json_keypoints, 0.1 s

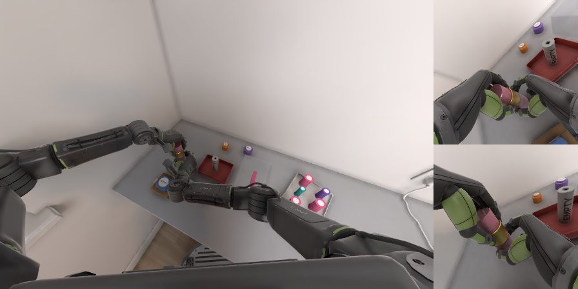R 522 150 55, 70 53 -48, 60 -80 -1, 40, tips 16 20 124, 25 74 126, 7 75 125, -11 43 56, -22 41 51. L 524 152 107, 1 0 -100, -77 64 0, 39, tips 16 -20 124, 21 -74 125, 3 -75 125, -12 -68 122, -28 -69 109. Base. Head -3 50. Camera 99 -2 639, 65 -4 -76, -6 -100 0
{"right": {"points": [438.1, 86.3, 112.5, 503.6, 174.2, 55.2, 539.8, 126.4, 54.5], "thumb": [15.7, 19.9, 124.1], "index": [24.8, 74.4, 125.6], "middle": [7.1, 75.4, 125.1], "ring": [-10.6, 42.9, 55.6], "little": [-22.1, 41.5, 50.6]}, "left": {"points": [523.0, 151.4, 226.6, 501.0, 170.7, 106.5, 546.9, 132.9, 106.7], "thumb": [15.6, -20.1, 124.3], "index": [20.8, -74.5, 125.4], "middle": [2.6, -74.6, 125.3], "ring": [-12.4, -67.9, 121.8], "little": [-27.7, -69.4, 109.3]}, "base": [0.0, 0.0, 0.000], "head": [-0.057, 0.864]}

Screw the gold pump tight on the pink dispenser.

{"right": {"points": [438.0, 86.3, 108.4, 507.1, 168.1, 49.9, 534.4, 132.3, 49.3], "thumb": [15.8, 58.6, 109.4], "index": [22.3, 53.0, 120.3], "middle": [5.2, 54.1, 117.9], "ring": [-10.8, 43.1, 55.2], "little": [-21.7, 41.4, 50.7]}, "left": {"points": [522.7, 151.6, 226.3, 512.1, 170.2, 106.1, 537.3, 132.9, 106.5], "thumb": [18.7, -56.2, 111.7], "index": [20.1, -51.1, 119.4], "middle": [4.2, -60.8, 121.2], "ring": [-12.4, -67.8, 121.8], "little": [-27.6, -69.2, 109.3]}, "head": [-0.054, 0.863]}
